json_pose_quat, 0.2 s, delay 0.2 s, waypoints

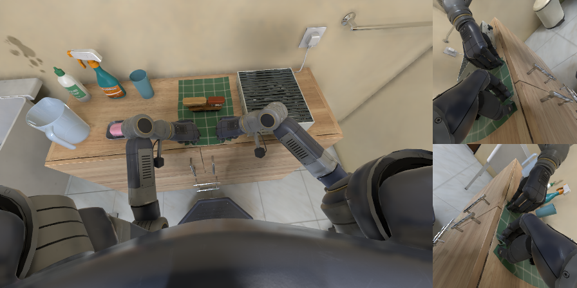R 399 -68 816, 25 3 -97, 9 99 6, 8, tips 13 30 125, 21 57 125, 4 49 126, -12 54 121, -27 55 110. L 398 67 816, 25 -3 -97, -12 99 -6, 11, tips 13 -28 125, 21 -57 125, 4 -52 125, -13 -50 122, -28 -52 110. Base. Head -5 64. Camera 92 -6 1396, 44 -4 -90, -9 -100 0
{"right": {"position": [0.399, -0.068, 0.816], "rotation": [0.124, 0.049, 0.991, 0.022], "gripper": 0.008, "thumb": [0.013, 0.030, 0.125], "index": [0.021, 0.057, 0.125], "middle": [0.004, 0.049, 0.126], "ring": [-0.012, 0.054, 0.121], "little": [-0.027, 0.055, 0.110]}, "left": {"position": [0.398, 0.067, 0.816], "rotation": [0.127, -0.062, 0.990, -0.021], "gripper": 0.011, "thumb": [0.013, -0.028, 0.125], "index": [0.021, -0.057, 0.125], "middle": [0.004, -0.052, 0.125], "ring": [-0.013, -0.050, 0.122], "little": [-0.028, -0.052, 0.110]}, "base": [0.000, 0.000, 0.000], "head": [-0.089, 1.118]}

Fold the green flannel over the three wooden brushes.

{"right": {"position": [0.399, -0.067, 0.830], "rotation": [0.122, 0.052, 0.991, 0.019], "gripper": 0.000, "thumb": [0.015, 0.040, 0.124], "index": [0.021, 0.048, 0.126], "middle": [0.004, 0.046, 0.125], "ring": [-0.012, 0.048, 0.121], "little": [-0.027, 0.049, 0.109]}, "left": {"position": [0.399, 0.066, 0.830], "rotation": [0.124, -0.061, 0.990, -0.017], "gripper": 0.000, "thumb": [0.015, -0.040, 0.125], "index": [0.021, -0.049, 0.125], "middle": [0.004, -0.047, 0.125], "ring": [-0.012, -0.047, 0.122], "little": [-0.028, -0.050, 0.110]}, "base": [0.000, 0.000, 0.001], "head": [-0.094, 1.117]}
